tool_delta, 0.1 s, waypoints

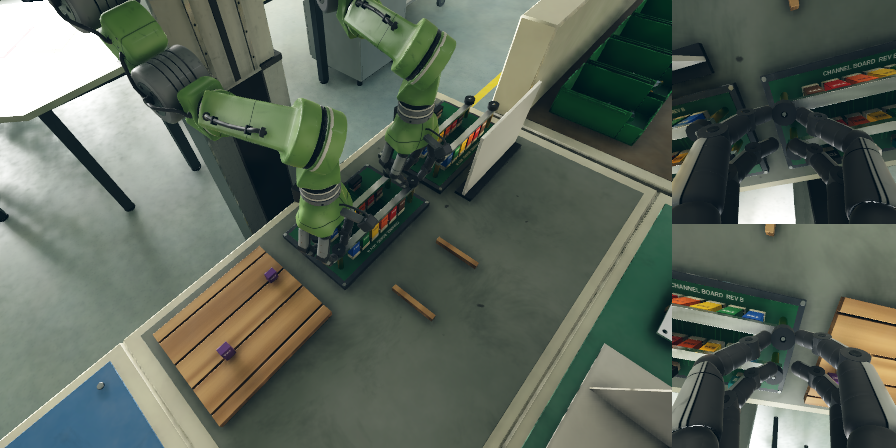R -51 547 335, 0 100 0, -51 0 -86, 21, tips 18 -19 147, 18 18 147, -18 15 146, -18 -15 146. L 106 548 498, 0 100 0, -86 0 -51, 19, tips 18 17 147, 18 -18 147, -18 -13 145, -18 13 145. Base. Camera 1492, -6 82 57, 100 7 0

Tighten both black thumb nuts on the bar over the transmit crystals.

R500493500500500546482t500517494i500478490m500482492r500518492 L502492500500500545484t500486494i500522490m500517492r500483492 B500500500
